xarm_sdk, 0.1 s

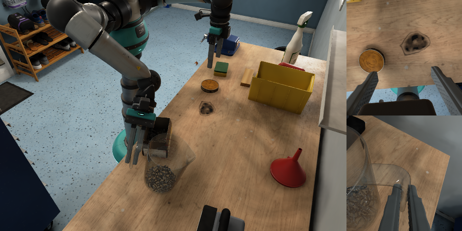R 380 -520 154, 17 -76 -63, -92 -36 17, 10. L 425 -13 223, 0 0 -100, 0 -100 0, 80. Camera 678 -844 714, -34 65 -68, 89 46 1
right.set_servo_cartesian([380.4, -519.6, 153.5, 164.7, -49.1, -57.1])
right.set_gripper_position(103)
left.set_servo_cartesian([424.5, -12.8, 222.9, 180.0, 0.0, 0.0])
left.set_gripper_position(850)

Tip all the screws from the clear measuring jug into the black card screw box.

right.set_servo_cartesian([388.2, -518.6, 169.4, 158.0, -48.2, -44.6])
right.set_gripper_position(0)
left.set_servo_cartesian([424.4, -12.3, 223.1, 180.0, 0.0, 0.0])
